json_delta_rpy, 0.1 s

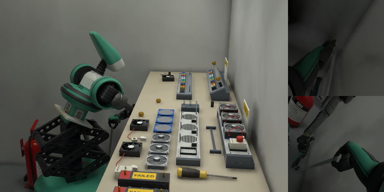R 383 287 423, 0 36 -93, -59 76 29, 4, tips 15 33 124, 16 60 125, 7 45 63, -10 43 56, -22 42 51. L 333 368 109, 85 40 -34, 25 25 93, 28, tips 55 -104 74, 27 -143 97, 4 -150 106, -17 -145 98, -40 -123 85. Base. Camera -594 -2094 1509, 44 84 -31, 88 -47 -1

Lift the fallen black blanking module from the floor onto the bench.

{"right": {"position": {"x": -2.2, "y": -0.2, "z": 3.7}, "rotation": {"roll": -1.2, "pitch": 0.6, "yaw": -2.4}, "grip": 0.00}, "left": {"position": {"x": 1.2, "y": -1.4, "z": 2.7}, "rotation": {"roll": 0.6, "pitch": 0.3, "yaw": -0.5}, "grip": 0.28, "middle": {"middle_x": 0.1, "middle_y": 4.1, "middle_z": 4.1}}}
